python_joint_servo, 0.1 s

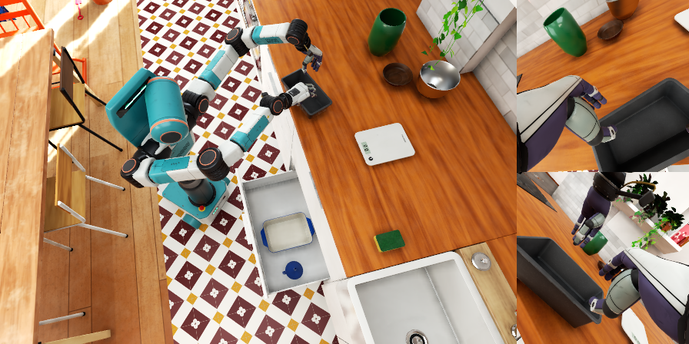R joints 117 -22 -90 62 78 -29 28, 473 450 962, 25 45 -86, 24 83 50, 45, tips 15 18 122, 21 78 123, 4 78 123, -12 78 120, -28 79 107. L joints 17 98 19 88 79 -99 61, 428 594 964, 4 -25 -97, -46 -86 20, 44, tips 15 -18 122, 21 -77 123, 4 -77 123, -12 -78 120, -28 -79 107. Torso joints 284. Camera 762 -306 2014, -24 31 -92, 85 52 -5
right.servo_j([2.045, -0.382, -1.565, 1.076, 1.356, -0.512, 0.484])
right.gripper.move(0.045)
right.move_thumb(0.015, 0.018, 0.122)
right.move_index(0.021, 0.078, 0.123)
right.move_middle(0.004, 0.078, 0.123)
right.move_ring(-0.012, 0.078, 0.120)
right.move_little(-0.028, 0.079, 0.107)
left.servo_j([0.293, 1.716, 0.339, 1.543, 1.383, -1.729, 1.056])
left.gripper.move(0.044)
left.move_thumb(0.015, -0.018, 0.122)
left.move_index(0.021, -0.077, 0.123)
left.move_middle(0.004, -0.077, 0.123)
left.move_ring(-0.012, -0.078, 0.120)
left.move_little(-0.028, -0.079, 0.107)
torso.move(0.284)

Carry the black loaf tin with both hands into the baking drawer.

right.servo_j([2.018, -0.385, -1.535, 1.052, 1.417, -0.525, 0.490])
left.servo_j([0.247, 1.757, 0.331, 1.525, 1.409, -1.713, 1.059])
left.gripper.move(0.045)
left.move_middle(0.004, -0.078, 0.123)
